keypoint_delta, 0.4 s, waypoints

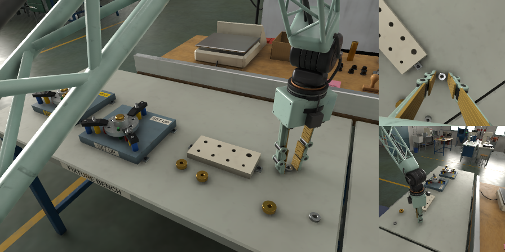R 267 553 567, 0 100 0, 97 0 24, 41. Base. Camera 579, -3 58 81, 100 5 0

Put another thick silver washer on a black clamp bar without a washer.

R500500500526499506474499494 B500500500
